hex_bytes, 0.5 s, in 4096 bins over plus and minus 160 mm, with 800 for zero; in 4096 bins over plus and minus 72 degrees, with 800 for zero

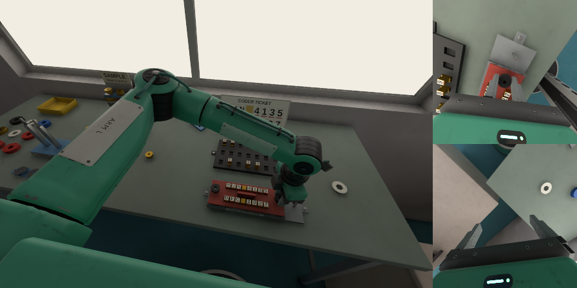R 601 329 197, 0 100 -1, -70 1 71, 110. L 201 508 254, 0 100 0, 3 0 -100, 27. Base. Camera 560, 0 72 70, 100 0 0

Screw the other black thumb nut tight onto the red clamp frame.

8008008008008008000007FB80A8017FF800739A6F800800800
